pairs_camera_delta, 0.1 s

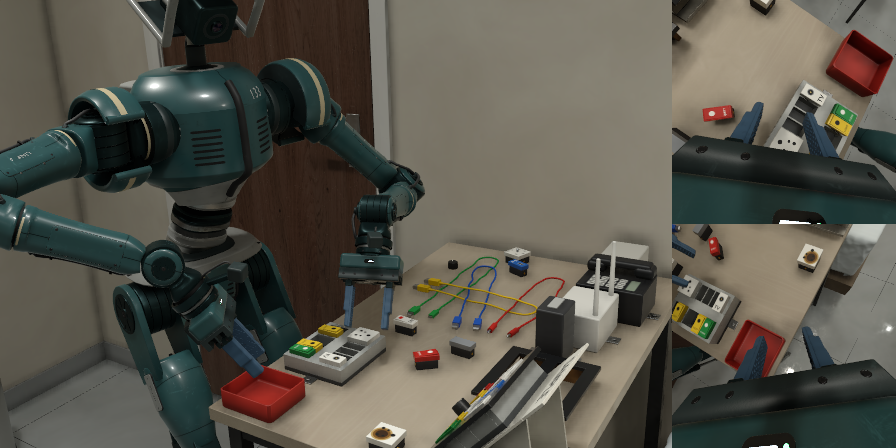R -127 210 1175, 62 73 30, 7 32 -94, 50. L 55 176 1363, -10 96 -25, -97 -3 26, 56. Base. Camera 691, -6 -95 -32

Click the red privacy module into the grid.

R: position x=+0 y=+0 z=+0 | L: position x=+49 y=+0 z=-7 rotation rx=+0.3 ry=-8.8 rz=-3.6 grip=+3 | base forward=+0 left=+0 turn_left=+0.0
